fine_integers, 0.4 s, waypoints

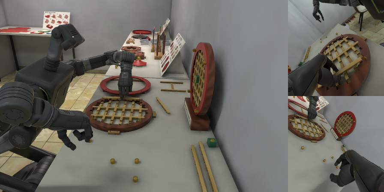R 403 -466 153, 13 11 -98, 75 63 17, 16, tips 15 25 124, 15 69 125, 7 43 74, -10 41 66, -21 39 60. L 458 79 44, 0 -5 -100, -1 100 -5, 1, tips 15 -35 124, 16 -57 126, 7 -45 63, -10 -43 56, -21 -40 52. Base. Camera 593 -975 547, -1 91 -42, 100 3 4
40293,-46598,15287,12894,27724,2410,1580,1544,2520,12422,1528,6873,12530,668,4326,7369,-965,4052,6638,-2129,3897,5977,45795,7950,4406,122,-31387,808,138,1542,-3451,12436,1592,-5667,12565,656,-4510,6250,-1022,-4306,5621,-2131,-4039,5183,0,0,0

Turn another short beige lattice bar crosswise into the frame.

40297,-46579,15298,12893,27724,2410,1555,1529,2494,12424,1500,6877,12510,664,4335,7389,-969,4054,6597,-2107,3899,5984,46024,7867,3754,120,-31457,854,0,1688,-4460,12132,1736,-4670,12233,654,-4506,6231,-1058,-4254,5566,-2076,-4030,5218,0,5,0
